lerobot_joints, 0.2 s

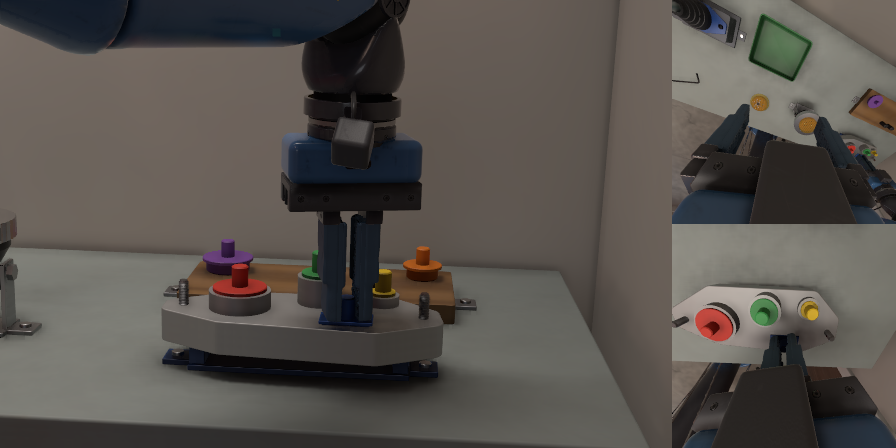R joints 54 -7 96 0 -89 -54, 262 -464 63, 0 0 -100, 0 -100 0, 12. L joints -32 32 80 0 -113 32, 531 -68 273, 0 0 -100, 0 -100 0, 94. Torso joints 831. Camera -465 -317 293, 96 -18 -23, -18 -98 3
{"right_j1.pos": 53.8, "right_j2.pos": -7.2, "right_j3.pos": 95.8, "right_j4.pos": 0.0, "right_j5.pos": -88.7, "right_j6.pos": -53.6, "right_grip.pos": 12, "left_j1.pos": -32.2, "left_j2.pos": 32.3, "left_j3.pos": 80.3, "left_j4.pos": 0.0, "left_j5.pos": -112.6, "left_j6.pos": 32.2, "left_grip.pos": 100, "t1.pos": 831.3}

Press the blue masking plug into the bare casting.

{"right_j1.pos": 53.8, "right_j2.pos": -6.5, "right_j3.pos": 93.1, "right_j4.pos": -0.1, "right_j5.pos": -86.8, "right_j6.pos": -53.6, "right_grip.pos": 0, "left_j1.pos": -32.3, "left_j2.pos": 32.8, "left_j3.pos": 79.4, "left_j4.pos": -0.1, "left_j5.pos": -112.3, "left_j6.pos": 32.3, "left_grip.pos": 100, "t1.pos": 830.9}
